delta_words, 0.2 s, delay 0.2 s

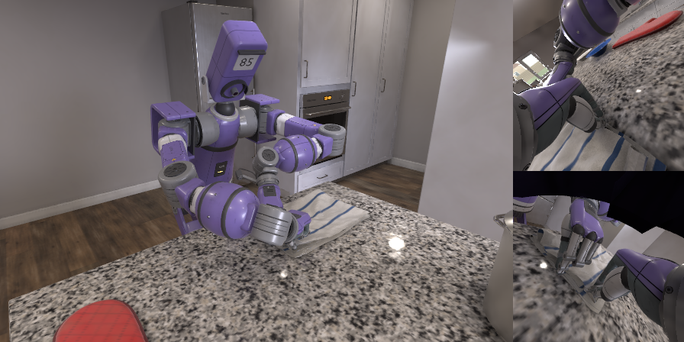R 91 452 688, 17 93 32, 45 -36 82, 0, tips 15 39 125, 17 52 126, 7 45 63, -10 43 56. L 20 458 735, 2 97 -23, -10 23 97, 0, tips 15 -37 124, 16 -56 125, 6 -44 74, -10 -40 66. Camera 476, -1 34 94, 100 2 0

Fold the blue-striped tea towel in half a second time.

R left 1 down 5 away 1 cw 3t502518493i503484493m500500500r500499500 L down 3 away 1 tipaway 0 open 4t501507502m500500500r500500500
